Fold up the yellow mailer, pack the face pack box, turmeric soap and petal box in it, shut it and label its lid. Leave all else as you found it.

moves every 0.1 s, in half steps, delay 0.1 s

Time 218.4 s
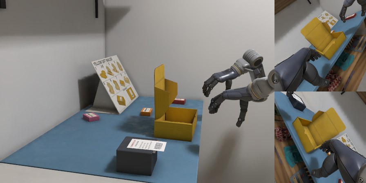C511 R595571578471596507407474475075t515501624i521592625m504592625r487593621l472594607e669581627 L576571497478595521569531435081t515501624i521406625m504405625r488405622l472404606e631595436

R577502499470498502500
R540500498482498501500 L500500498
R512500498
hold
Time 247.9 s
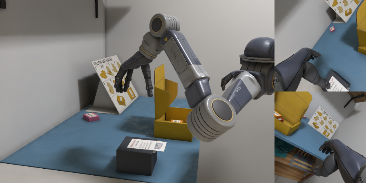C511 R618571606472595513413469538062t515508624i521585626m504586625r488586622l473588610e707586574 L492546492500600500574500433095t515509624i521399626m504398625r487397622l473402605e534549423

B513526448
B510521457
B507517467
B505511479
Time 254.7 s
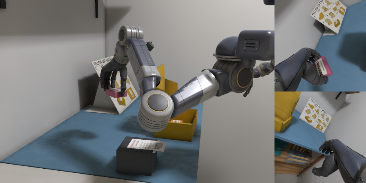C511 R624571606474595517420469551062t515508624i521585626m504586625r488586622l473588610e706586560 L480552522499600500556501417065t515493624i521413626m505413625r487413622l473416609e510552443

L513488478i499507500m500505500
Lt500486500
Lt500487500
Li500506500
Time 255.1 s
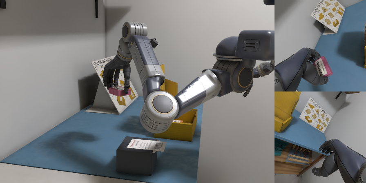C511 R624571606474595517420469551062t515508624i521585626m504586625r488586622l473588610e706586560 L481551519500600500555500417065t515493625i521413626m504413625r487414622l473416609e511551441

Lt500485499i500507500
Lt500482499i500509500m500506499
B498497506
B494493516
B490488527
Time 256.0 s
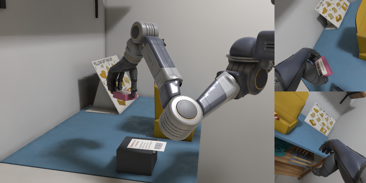C511 R619571603472595513413469539062t515508624i521585626m504586625r488586622l473588610e707586571 L490551496500600500566500425065t515493625i521413626m504413625r487414622l473416609e534551422

B477468569
Lt500484499 B475466573
B474464575
Lm500505500 B475464576
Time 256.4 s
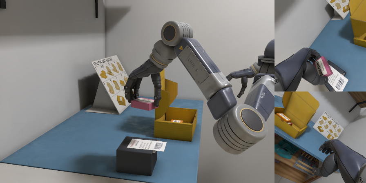C511 R612571597470595507407469520062t515508624i521585626m504586625r488586622l473588610e705586585 L509551465500600500581500441065t515493625i521413626m504413625r487414622l473416609e570551401

Lr501502500 B475465575
B476466572
B477468567
B479471562
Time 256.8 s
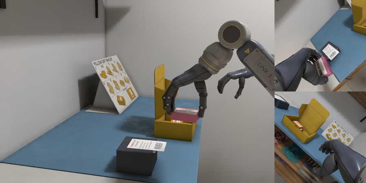C511 R607571590469595500405469498062t515508624i521585626m504586625r488586622l473588610e700586599 L537551438500600500592500461065t515493625i521413626m504413626r488413622l473416609e609551390

B482475554
L500498500 B485479545
B487484535
B491489525
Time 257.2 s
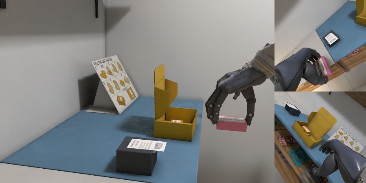C511 R605571584469595495407469483062t515508624i521585626m504586625r488586622l473588610e695586607 L559551424500600500597500476065t515493625i521413626m504413626r488413622l473416609e635551387

B495494514
hold
hold
hold
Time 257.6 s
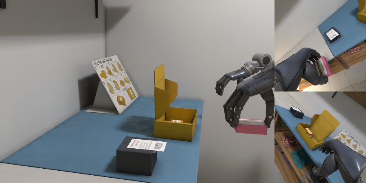C511 R604571583470595494407469480062t515508624i521585626m504586625r488586622l473588610e694586609 L564551421500600500598500480065t515493625i521413626m504413626r488413622l473416609e640551387

hold
hold
L504472501
L503452504
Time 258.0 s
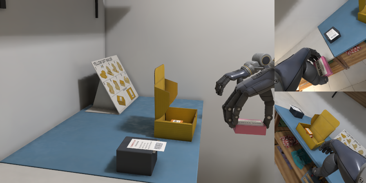C511 R604571583470595494407469480062t515508624i521585626m504586625r488586622l473588610e695586608 L564550420500600500598500480065t515493625i521413626m504413626r488413622l473416609e639550386

L503464522
L505488546
L509506576500502500500e477490505
L510514600
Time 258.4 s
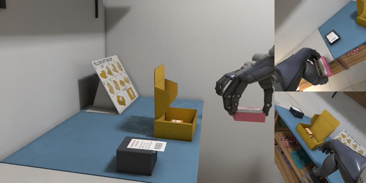C511 R604571583470595494407469480062t515508624i521585626m504586625r488586622l473588610e695586608 L564544428500600500598500480065t515493625i521413626m504413626r488413622l473416609e634545387

L510516614500502500500
L511516620500502500500
L512518624500502500500e428476531
L512520628500504500500e421470540
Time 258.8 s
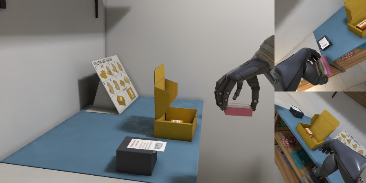C511 R604571583470595494407469480062t515508624i521585626m504586625r488586622l473588610e695586608 L566548453500600500598500478065t515493625i521413626m504413626r488413622l473416609e620542392

L510518628e413470553
L508518628502502500500e411468567
L508520628502502500500
L508520626
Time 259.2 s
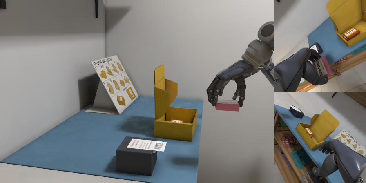C511 R604571583470595494407469480062t515508624i521585626m504586625r488586622l473588610e695586608 L568553482501600500597499476065t515493625i521413626m504413626r488413622l473416609e600534407

L508520626500502502500
L508520626500504502500e437482608
L506522624e450482614
L502522625502502500500e460490617
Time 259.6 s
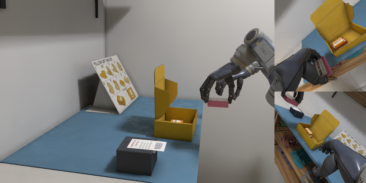C511 R604571583470595494407469480062t515508624i521585626m504586625r488586622l473588610e695586608 L569558510500600499597500474065t515493625i521413626m504413626r488413622l473416609e585530432

L502522625e472494617
L499524623502504502500e484496615
L495526620e494502612
L490526615t501484499m500506499r499502500e501508607
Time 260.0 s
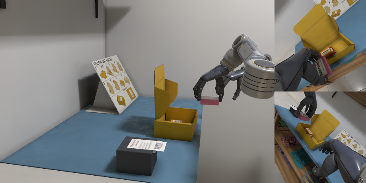C511 R604571583470595494407469480062t515508624i521585626m504586625r488586622l473588610e694586609 L569564539500600500596500472065t515493625i521413626m504413626r488413622l473416609e581529458

L484528603502502500500e509508594
L474530587
L455530565500502502500
L440530545
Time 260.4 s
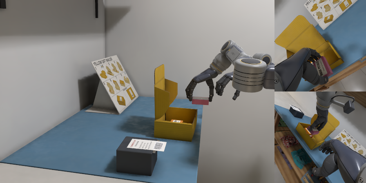C511 R604571583469595494407469480062t515508624i521585626m504586625r488586622l473588610e695586608 L564570561501600499596499471065t515493625i521413626m504414625r487414622l473416609e584531476

L427536529
L426546519t499485499i500507500m501505499e507518523
L443564510
L468580505
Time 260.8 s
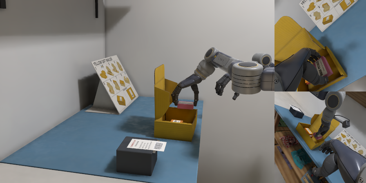C511 R604571583470595494407469480062t515508624i521585626m504586625r488586622l473588610e695586609 L549580568500600499596500471065t515493625i521413626m504413625r487414622l473416609e586535482

L486574498
L493558495
L497542494
L499532496e502512502
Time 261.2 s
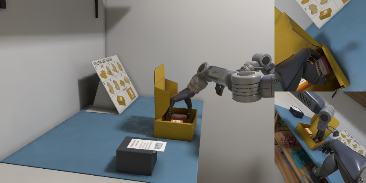C511 R604571583470595494407469480062t515508624i521585626m504586625r488586622l473588610e695586609 L546595569500600499596500471065t515493625i521413626m505413625r487413622l473416609e587543483

L502516498
hold
hold
hold
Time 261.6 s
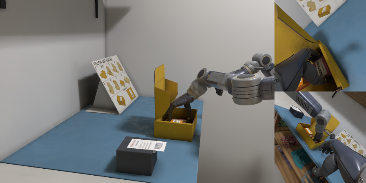C511 R604571583469595494407469480062t515508624i521585626m504586625r488586622l473588610e695586608 L546598569500600500596500471065t515493625i521413626m505413625r487413622l473416609e587543483

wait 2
L501500494
L499500492
L499498494
hold
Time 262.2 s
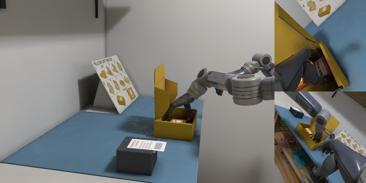C511 R604571583469595494407469480062t515508624i521585626m504586625r488586622l473588610e695586608 L546598568500600500596500471065t515493625i521413626m505413625r487413622l473416609e587544482

hold
Lt500488500i500506500m500504500r501502500
Lt500495500i500502500m500502500r500501500
Lt500501500i500499500m500499500r500499500l500499500
Lt500502500i500498500m500498500r500498500l500498500
Lt500503500i500497500m500497500r500496500l500496500
Lt500504500i500496500m500496500r500495500l500496500
Lt500506500i500495500m500494500r500493500l500492498
Lt500504500i500496500
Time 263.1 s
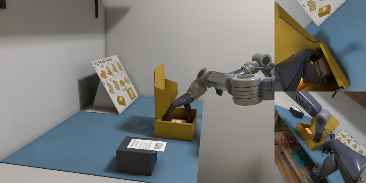C511 R604571583469595494407469480062t515508624i521585626m504586625r488586622l473588610e695586608 L546598568500600500596500471074t515498625i521409626m504409625r487408622l473411609e587543482

Ll500495498
Ll500497499
hold
hold
hold
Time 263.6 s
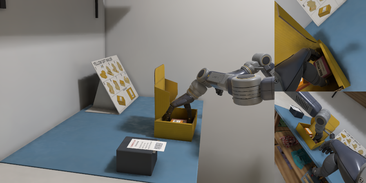C511 R604571583469595494407469480062t515508624i521585626m504586625r488586622l473588610e695586608 L546598568500600500596500471081t515501625i521406626m504405625r487404622l473404606e587543482

L502488498
L502472498
L506444497
L511422494
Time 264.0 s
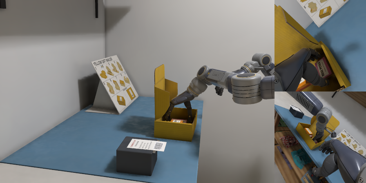C511 R604571583470595494407469480062t515508624i521585626m504586625r488586622l473588610e695586608 L546592568500600500596500471081t515501625i521406626m504405625r487404622l473404606e586541482

L515424494e495460493
L517440493
L511464494
hold
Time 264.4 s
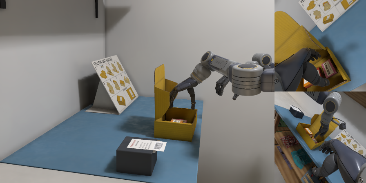C511 R604571583469595494407469480062t515508624i521585626m504586625r488586622l473588610e695586608 L549579567499600500596500471081t515501625i521406626m504405625r487404622l473404606e585534481

hold
hold
Rt500504500i500497500m500497500r500497500l500499500 L533484489t500497500i500503500m500503500r500502500l500503501
Rt500505500i500496500m500495500r500495500l500498500 L562468479t500489500i500511500m500512500r500511500l500510503
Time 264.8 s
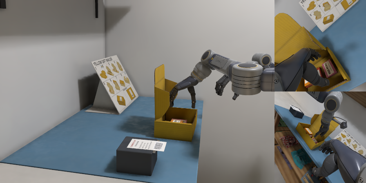C511 R604571583470595493407469480061t515508624i521585626m504585625r488586622l473588610e695586608 L552578566500600500596500471079t515501625i521406626m504406625r487405622l473405607e585534480

Rt500505500i500496500m500495500l500498500 L567462476t500489500i500511500
Rt500501500i500499500m500499500r500496500l500495499 L557468476502504500500t500489500i500511500m500511500r500511500l500509501e493484477
Rt500506500i500497500m500499500 L527482460505522505500t500497500i500504500r500505500
Rt500502500m500498500l500499500 L495494440508540513500t500497500i500503500r500504500l500504500
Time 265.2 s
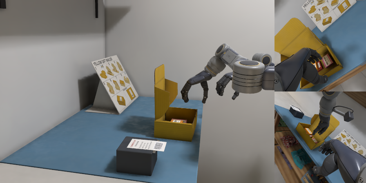C511 R604571583469595493407469480053t515513624i521581626m504581625r488580622l473582609e695586608 L562571561497600502593503464054t515488625i521419626m505419625r487418622l473417609e582532471

Rt500506500i500496500l499500500 L481500422512552516500t500501500m499500500
R497498494t500499500i500499500m500499500 L480502414515560518500t500495500i500504500m500502500e507540339
R483496482500506500500l500499500 L481502412517562520500t500498500i500501500m500501500e527540338
R467492470500514500500i500501500 L482502414519560518500t500494499i500503499m500502499e545540350
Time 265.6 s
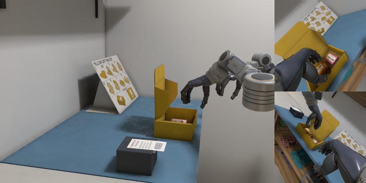C511 R602571581469595494407469482048t515516624i521578626m504579625r488580622l472582609e693585609 L557572543487598516568521430049t515486625i521422626m504421625r487419622l473418609e584540438

R454488458500518500500 L481502424518554514500t500500499i500499500m500499500e550526380
R444486449500520500500 L480502434518544512500t500501500m500499500e548526412
R442486448500522500500 L479504440516540510500
R442486448500522500500 L472510445517538506500
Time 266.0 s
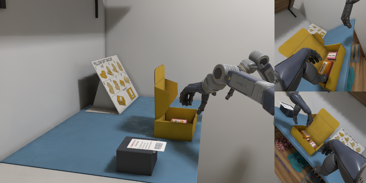C511 R590568571470595499405470496049t515515624i521579626m504579625r488580622l473582609e673579615 L553572529486593533536536414050t515486624i521421626m504421625r487420622l473418609e595547417

R442486448500522502500 L466512448519538503500e534594499
R440486446500522502500 L467516450518538501500e526598527
R435484443500524500500 L463524451520542499500e510570541
R428482436500528500500 L457532452522544499500
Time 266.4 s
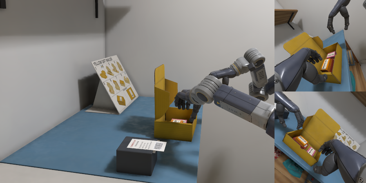C511 R576565560470595504406470513049t515515624i521579626m504579625r488580622l473582609e647570611 L545576518498587549510549414050t515486624i521421626m504421625r487420622l473418609e601565420

R433484439500526502500 L460532461520538501500
R449486453500518502500e430462451 L474530475514526500500
R472490472500510502500 L492526497506514499500
R492496489500504502500 L507524521
